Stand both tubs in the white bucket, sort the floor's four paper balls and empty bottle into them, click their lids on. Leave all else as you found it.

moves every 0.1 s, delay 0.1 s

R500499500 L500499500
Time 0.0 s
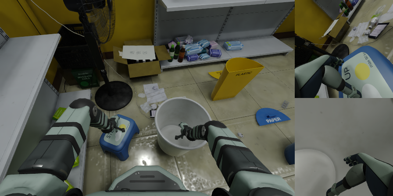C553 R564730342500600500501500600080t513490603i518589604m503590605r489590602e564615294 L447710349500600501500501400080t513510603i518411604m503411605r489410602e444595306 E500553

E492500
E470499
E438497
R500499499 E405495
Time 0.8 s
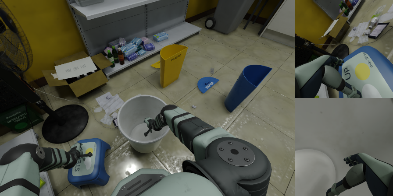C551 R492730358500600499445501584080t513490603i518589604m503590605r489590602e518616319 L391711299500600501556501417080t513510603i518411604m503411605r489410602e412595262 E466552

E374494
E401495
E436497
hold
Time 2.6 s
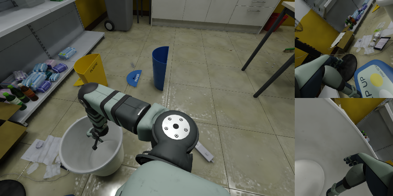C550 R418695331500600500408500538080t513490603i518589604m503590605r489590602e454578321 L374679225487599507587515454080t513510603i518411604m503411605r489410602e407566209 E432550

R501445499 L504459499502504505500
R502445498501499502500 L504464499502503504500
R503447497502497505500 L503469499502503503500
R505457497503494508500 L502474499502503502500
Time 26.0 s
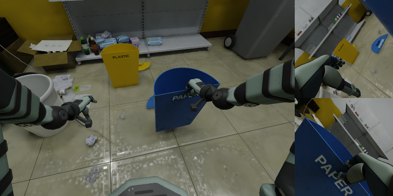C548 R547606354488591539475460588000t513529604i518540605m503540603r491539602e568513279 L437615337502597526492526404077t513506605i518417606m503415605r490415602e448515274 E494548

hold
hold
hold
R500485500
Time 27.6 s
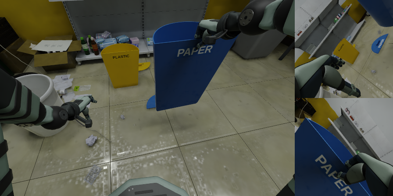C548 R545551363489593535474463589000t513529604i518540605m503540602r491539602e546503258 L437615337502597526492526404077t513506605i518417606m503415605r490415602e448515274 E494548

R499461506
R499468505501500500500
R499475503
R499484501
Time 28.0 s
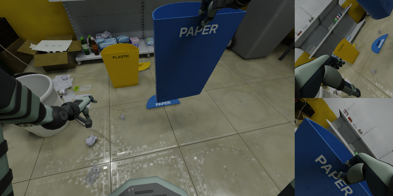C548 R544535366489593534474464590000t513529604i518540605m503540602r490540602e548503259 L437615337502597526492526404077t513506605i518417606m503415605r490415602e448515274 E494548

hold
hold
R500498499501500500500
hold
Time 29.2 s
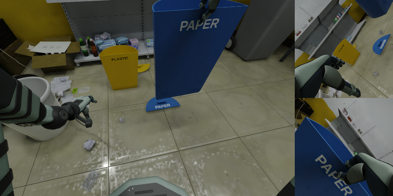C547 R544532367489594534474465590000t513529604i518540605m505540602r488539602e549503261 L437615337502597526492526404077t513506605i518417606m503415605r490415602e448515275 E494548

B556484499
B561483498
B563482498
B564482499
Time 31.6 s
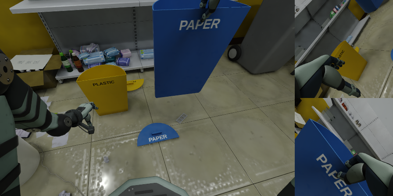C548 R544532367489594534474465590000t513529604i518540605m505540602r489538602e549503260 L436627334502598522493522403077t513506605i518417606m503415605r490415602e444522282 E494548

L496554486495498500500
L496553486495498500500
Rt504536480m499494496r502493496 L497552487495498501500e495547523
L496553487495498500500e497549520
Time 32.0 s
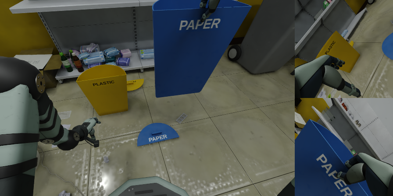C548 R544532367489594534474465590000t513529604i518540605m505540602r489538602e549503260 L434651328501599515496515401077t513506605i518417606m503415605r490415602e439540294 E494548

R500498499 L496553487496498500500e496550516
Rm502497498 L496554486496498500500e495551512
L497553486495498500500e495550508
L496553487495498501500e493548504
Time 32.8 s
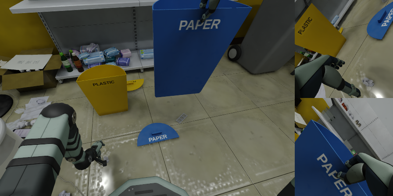C548 R544532367489594534474465590000t513529604i518540605m505539602r489537601e549503260 L431698317500600502502502400077t513506605i518417606m503415605r490415602e434582301 E494548

L500536498499500500500
L500529499
L500523499
L500512500
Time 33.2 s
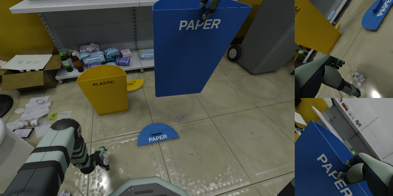C548 R544532367489594534474465590000t513529604i518540605m505539602r489537601e549503260 L431714316500600500502500400077t513506605i518417606m503415605r490415602e433597298 E494548

L500503500
hold
hold
hold
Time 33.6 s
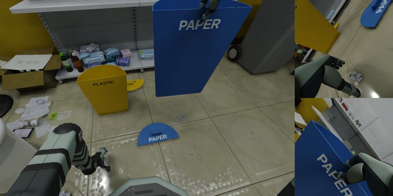C548 R544532367489594534474465590000t513529604i518540605m505539602r489537601e549503260 L431717316500600500502500400077t513506605i518417606m503415605r490415602e433600297 E494548

Rt503536480r503493496
hold
hold
Rr501494497 L499504502500494500500t500497500i500499499m500503500r500504500
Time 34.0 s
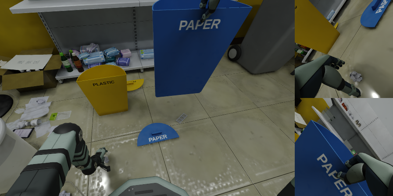C548 R544532367489594534474465590000t513529604i518540605m505539602r490537601e549503260 L431717316500600500502500400077t513506605i518417606m503415605r490415602e433600297 E494548

Rr501495497 L499510504501489501500t500493500i500503499m500507500r500507500
L499518504501489501500t500491500i500506499m500510500r500510500
Rr503493496 L499525502500493500500t500490500i500507499m500511500r500510500
Rr501494496 L499526500500497500500t500490500i500507499m500511500r500511500
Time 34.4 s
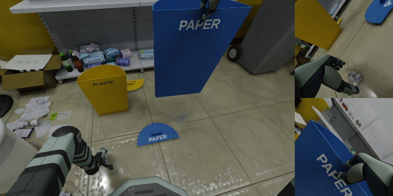C548 R544532367489594534474465590000t513529604i518540605m505540602r490537602e549503260 L431722317500600501514501401066t513500605i517421606m503421605r490422602e431604295 E494548

Rr500497497 L501522500t500489500i500508500m500511500r500511500
Rr499498498 L501513500t500490500i500510500m500511500r500511500
Rr501494497 Lt500491500i500511500m500511500r500511500
Rr501495497 Lt500490500i500511500m500511500r500511500
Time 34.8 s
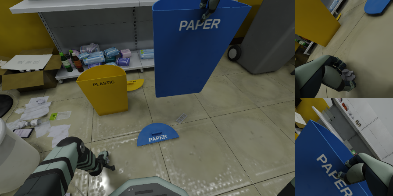C548 R544532367489594534474465590000t513529604i518540605m505540602r490538601e549503260 L431731317500600500516500401042t513488605i517431605m503435605r490435602e432613290 E494548

Rr502493496 Lt500490500i500511500m500506500r500505500
Rr503492496 Lt500496500i500505500m500505500r500505500
Rr501495497 Lt500495500i500505500
Ri497483491r499498498 Lt500493498i500504499m500503499r500505500
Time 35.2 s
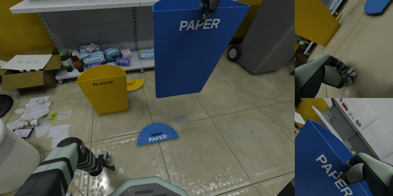C548 R544532367489594534474465590000t513529604i518540605m505540602r492538602e549503260 L431731318500600500516500401021t513478605i517443605m503445606r490445602e432613290 E494548

Lt502478492i500513496m500507497r500505500
Rr500496497 Lt504469486i499518494m500511496r500505500
Lt502479490i500513495m500508497
Lt501489496i500508498m500504499
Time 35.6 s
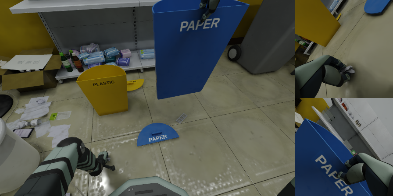C548 R544532367489594534474465590000t512529604i518540605m505540602r490540602e549503260 L431731318500600500516500401000t514464601i517451604m503451604r490450602e432613290 E494548

Lt501495498i500507498r500502500
Lt500499500i499504499m500501500r500503500
Lt500500501r500503500
Lt499502501i500502500m500501500
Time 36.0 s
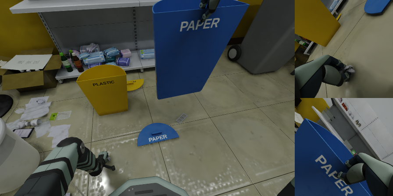C548 R544532367489594534474465590000t512529604i518540605m505540602r490540602e549503260 L431731318500600500516500401000t514464601i517451604m503452604r489453602e432613290 E494548

Lt499502501i500501500
Lm500501500r500501500
L500498500t499501500i501500500
L500488500t500501500
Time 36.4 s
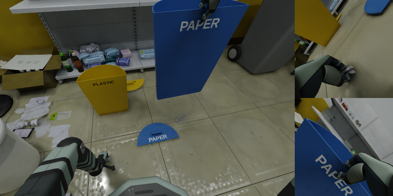C548 R544532367489594534474465590000t512529604i518540605m505540602r490540602e549503260 L431731318500600500516500401005t513469604i517451605m503452604r489455603e432613290 E494548

L500476500
L500463502
Rt505536480m500492495 L500454502t499500500i499500500
L500448505502501500500m500500501
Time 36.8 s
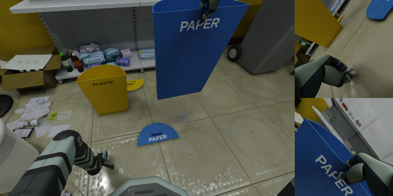C548 R544532367489594534474465590000t512529604i518540605m505540602r490540602e549503260 L431722318500600501516501401007t513471604i518450605m503452605r489455603e431604295 E494548

L500448508503501500500
Rm501495497 L501448511503502500500
L500448511503502501500
L501447512504502500500
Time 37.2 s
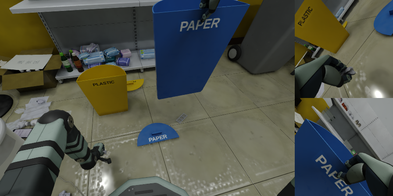C548 R544532367489594534474465590000t512529604i518540605m502540602r490540601e549503260 L431700321499600504515504401007t513471604i517450605m503452606r489455603e430583300 E494548

R500497498 L500447512504502500500
L500448512504502500500
L500447512504502500500
L500447511504503500500
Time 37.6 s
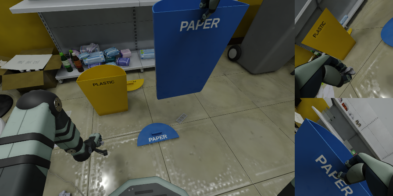C548 R544532367489594534474465590000t512530604i518540605m503540602r490540601e549503260 L431677326499600510512510401007t513471604i517450605m503452606r489455603e431562300 E494548

L500448511504503501500
L500448512504502501500
L501448512504502500500
L500448511504502500500
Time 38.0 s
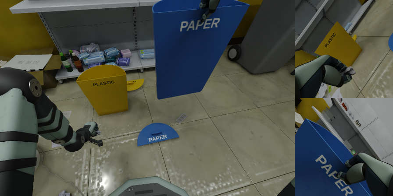C548 R544532367489594534474465590000t512530604i518540605m503540602r490540601e549503260 L431655331499599516508516402007t513471604i517450605m503452606r489455603e432542294 E494548

L500448511504502500500
L500452511504502500500
L500455510503502500500
L500461508503502500500
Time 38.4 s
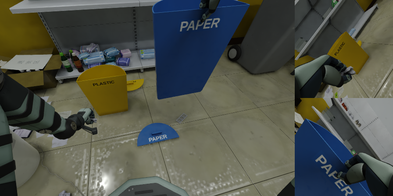C548 R544532367489594534474465590000t512530604i518540605m503540602r490540601e549503260 L431633337499598522505522403007t513471604i517450605m503452606r489455603e434525283 E494548

Rt506535480m502494496r500496498 L500466507503501501500
L500472506502501501500
Rm501493495 L501477505502501500500
Rm498490493r501495497 L500487503
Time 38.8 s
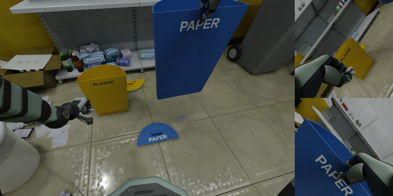C548 R544532367489594534474465590000t513530604i518540605m506540602r490540602e549503260 L431618340499597525503525403007t513471604i517450605m503452606r489455603e436516273 E494548

hold
Rm501494496r502494497 L500499499
Rm500493495r501495498
hold
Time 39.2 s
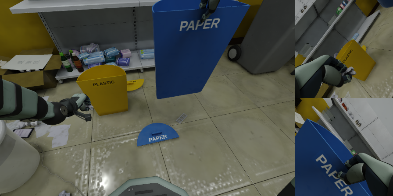C548 R544532367489594534474465590000t513530604i518540605m504540602r490539601e549503260 L431615341499596526503526404007t513471604i517450605m503452606r489455603e437514271 E494548

B501500503
Rm499491493r501495497 B502499508
B503498514
Rr502494497 B505498521
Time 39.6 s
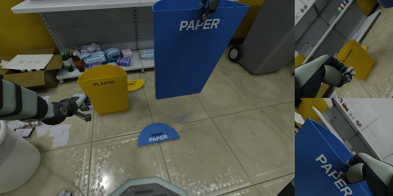C548 R544532367489594534474465590000t513529604i518540605m506540602r489539602e549503260 L431615341499596526503526404007t513471604i517450605m503452606r489455603e437514271 E494548

Rm500493496 B506498527
B507497532
Rr501497498 B509497537
Rm499492494r500498499 B510496543
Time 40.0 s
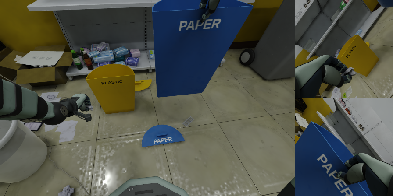C548 R544532367489594534474465590000t514530604i518541605m505540602r490537601e549503260 L431615341499596526503526404007t513471604i517450605m503452606r489455603e437514271 E494548

B511496548
B513495554
Rm500493495r501495498 B514495557
B515494563
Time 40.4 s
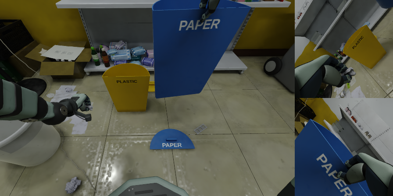C548 R544532367489594534474465590000t514530604i518541605m504540601r490538601e549503260 L431615341499596526503526404007t513471604i517450605m503452606r489455603e437514271 E494548

Rm500494496 B516494567
Rm501495497 B517494570
B517494573
Rm499492494r501495498 B518494575
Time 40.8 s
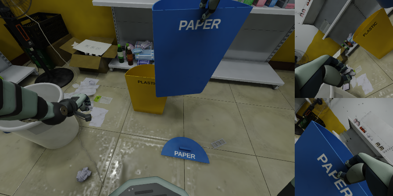C548 R544532367489594534474465590000t514530604i518541605m505540601r490537602e549503260 L431615341499596526503526404007t513471604i517450605m503452606r489455603e436514271 E494548

Rt504536480m500493496 B519494579
B519494581
Rr502495497 B519493583
Rm499492494 B520493584
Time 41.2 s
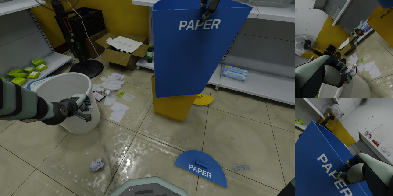C548 R544532367489594534474465590000t514529604i518541605m505540602r489537602e549503260 L431615341499596526503526404007t513471604i517450605m503452606r489455603e437514271 E494548

B521493586
B521493587
B520493586
B520493586
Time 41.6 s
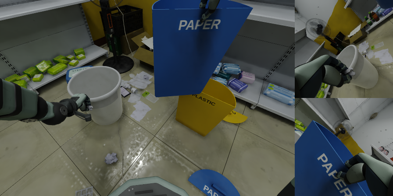C548 R544532367489594534474465590000t514529604i518541605m505539601r489537602e549503260 L431615341499597526503526404007t513471604i517450605m503452606r489455603e437514271 E494548

B521493586
Rt503536479i497482490m500493495 B521493585
B520494584
Rm500494496 B519494580
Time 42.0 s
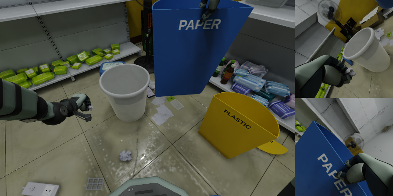C548 R544532367489594534474465590000t514529604i518541605m504539601r489536601e549503260 L431615341499596526503526404007t513471604i517450605m503452606r489455603e436514271 E494548

Rm501496498 B518494579
B518493577
B517494572
Rt503535480m501494496r502495497 B517494569
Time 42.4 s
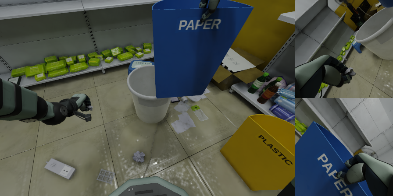C548 R544532367489594534474465590000t514530604i518541605m504540602r489537602e549503260 L431615341499596526503526404007t513471604i517450605m503452606r489455603e437514271 E494548

B515494565
Rm500493494 B514495561
Rm498490493 L500499499 B514495557
B513495552
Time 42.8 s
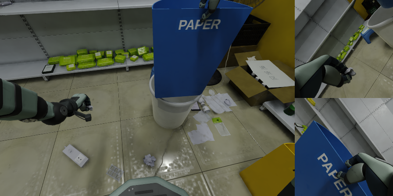C548 R544532367489593534474465590000t514530604i518541605m505540602r490537602e549503260 L431615341499596526503526404007t513471604i517450605m503452606r489455603e436514271 E494548

Rm500494497r501496498 B511496548
B510497542
B509497537
Rm502497498 B507497531
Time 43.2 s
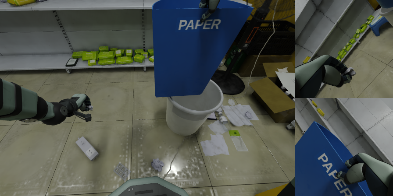C548 R544532367489593534474464590000t514530604i518541605m502540602r490537602e549503260 L431615341499596526503526404007t513471604i517450605m503452606r489455603e437514271 E494548

B505497525
Rt502535480m501496497 B504498520
Rm500493495 B503499514
B502499507
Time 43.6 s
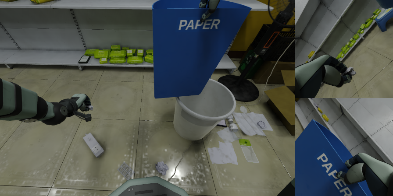C548 R544532367489593534474464590000t513530604i518541605m504540602r490538602e549503260 L431615341499596526503526404007t513471604i517450605m503452606r489455603e436514271 E494548

hold
Ri497482491m498490493
hold
hold
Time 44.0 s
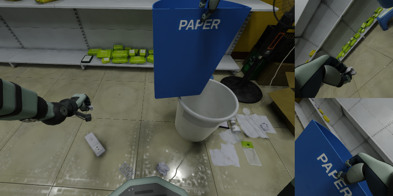C548 R544532367489593534474465590000t513530604i518541605m506540602r490538602e549503260 L431615341499596526503526404007t513471604i517450605m503452606r489455603e437514271 E494548

Rm500493495r501495497
hold
Rm500495496
Rm501497498r500496497
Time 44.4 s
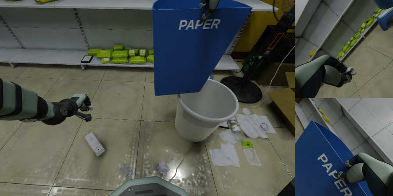C548 R544532367489594534474465590000t513530604i518541605m503540601r491538602e549503260 L431615341499596526503526404007t513471604i517450605m503452606r489455603e437514271 E494548

hold
hold
hold
Rm501495497r502494497
